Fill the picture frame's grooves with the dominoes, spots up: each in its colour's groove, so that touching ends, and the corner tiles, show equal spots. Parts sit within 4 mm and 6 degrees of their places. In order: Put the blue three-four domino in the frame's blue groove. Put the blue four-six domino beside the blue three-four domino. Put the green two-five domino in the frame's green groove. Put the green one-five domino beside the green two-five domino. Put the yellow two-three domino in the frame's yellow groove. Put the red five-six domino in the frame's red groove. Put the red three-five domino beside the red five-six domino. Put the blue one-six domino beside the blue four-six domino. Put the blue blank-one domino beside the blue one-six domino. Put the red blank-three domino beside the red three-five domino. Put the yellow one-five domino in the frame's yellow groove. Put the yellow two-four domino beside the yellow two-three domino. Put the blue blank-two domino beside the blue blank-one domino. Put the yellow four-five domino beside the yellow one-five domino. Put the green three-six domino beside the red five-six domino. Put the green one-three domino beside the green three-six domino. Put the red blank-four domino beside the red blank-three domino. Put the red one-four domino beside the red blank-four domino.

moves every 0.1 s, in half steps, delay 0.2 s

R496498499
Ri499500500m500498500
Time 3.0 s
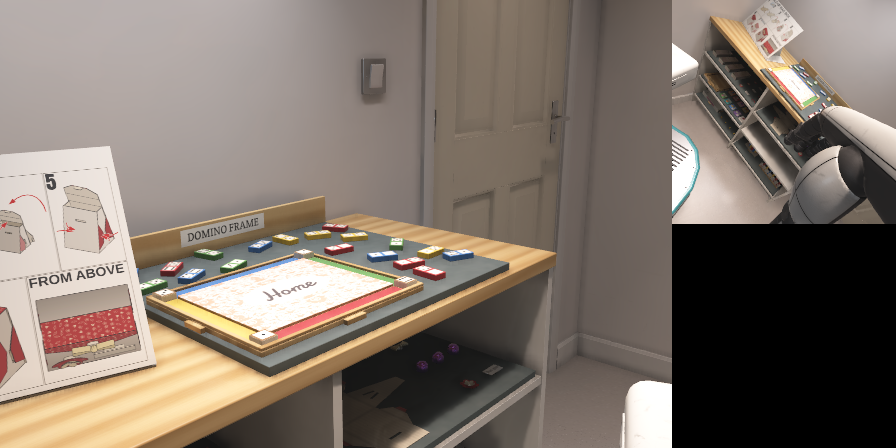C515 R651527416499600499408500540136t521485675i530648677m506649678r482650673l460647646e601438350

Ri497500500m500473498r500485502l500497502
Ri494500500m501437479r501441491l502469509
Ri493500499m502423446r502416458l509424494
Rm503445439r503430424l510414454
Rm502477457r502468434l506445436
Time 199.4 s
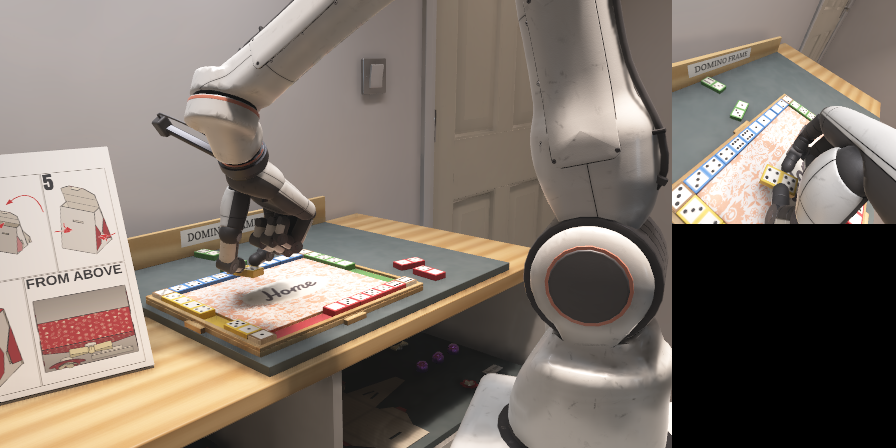C515 R463580480479598506556507583009t525545655i526585657m509564589r486561579l469560572e544465407

R483522436494516500500
R492524463
R497520484496502500500
hold
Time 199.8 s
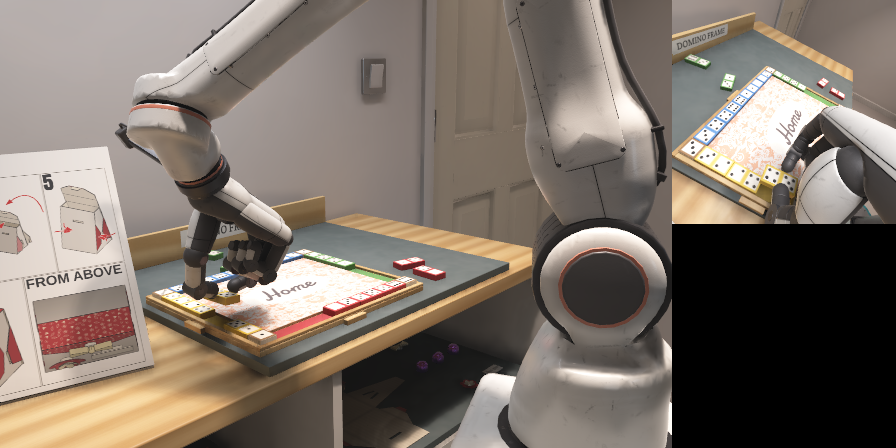C515 R458583461479598507569509572009t525545655i526585657m509564589r486561579l469560572e539466405

hold
hold
hold
hold
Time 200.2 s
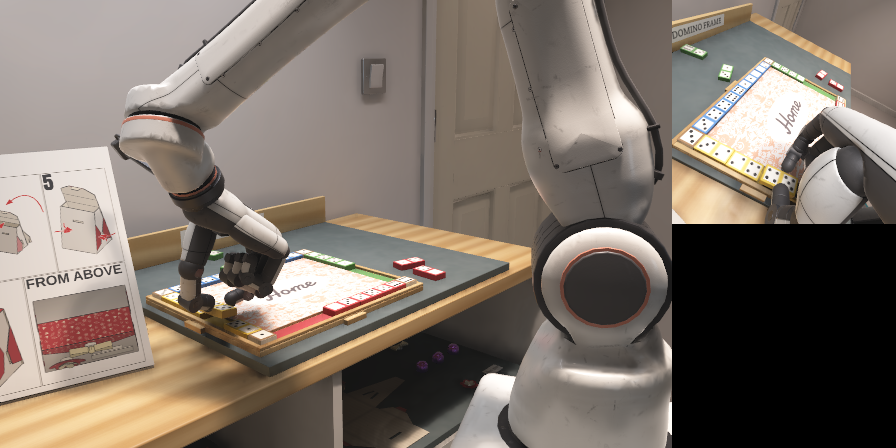C515 R458585459479598506570510571009t525545655i526585657m509564589r486561579l469560572e537467405

R501500503
hold
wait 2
R503502499503502503500
R504506500504506506500
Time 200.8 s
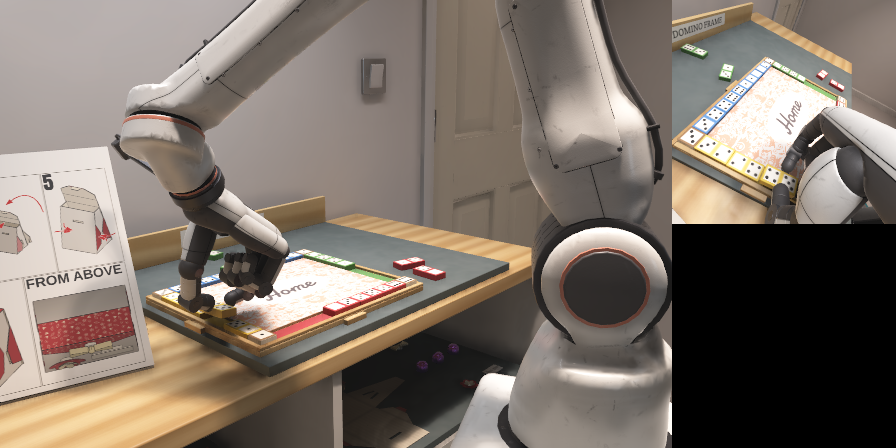C515 R458586459479598506570511571009t525545655i526585657m509564589r486561579l469560572e537467405

R504510500504504506500
R502512501
R502508501500500500500
R504504501
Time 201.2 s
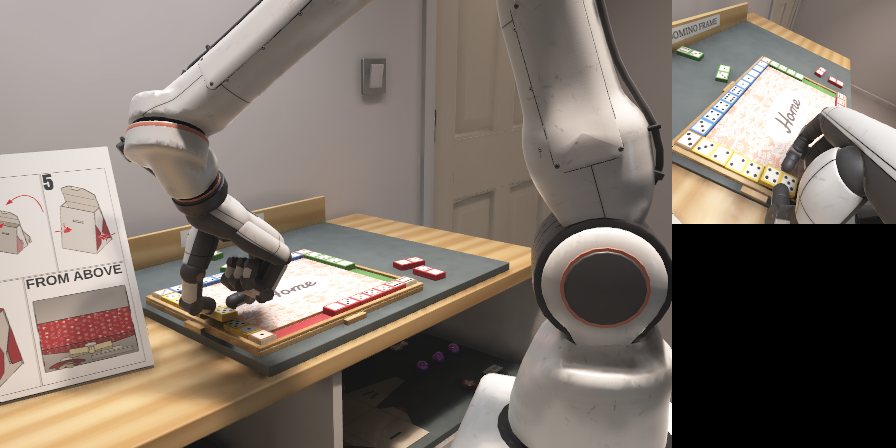C515 R458587459477597509571511569009t525545655i526585657m509564589r486561579l469560572e537467405

R504502501
R504504501
R502504501504500495500
R500502500507500492500
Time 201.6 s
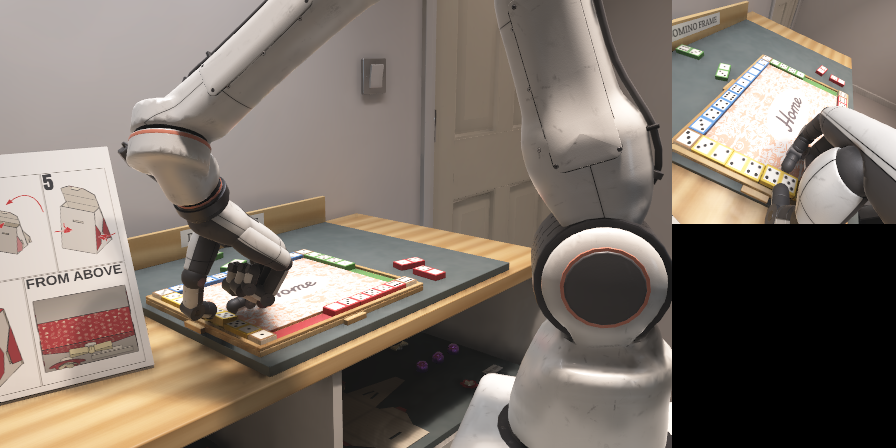C515 R458589460477597509571511569009t525545655i526585657m509564589r486561579l469560572e537467405

R499502497510500491500
R497500497510500491500
hold
R500500500503500499500
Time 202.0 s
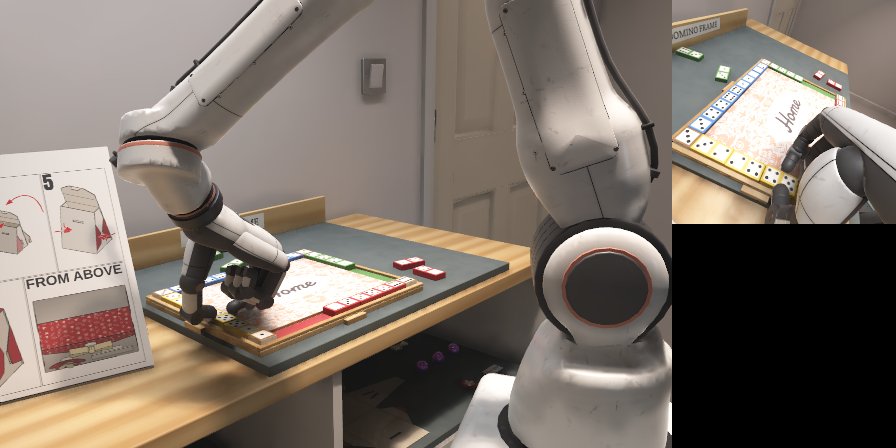C515 R458589460481597513572504570009t525544655i526585657m509564589r486561579l469560572e533468405

hold
hold
hold
hold
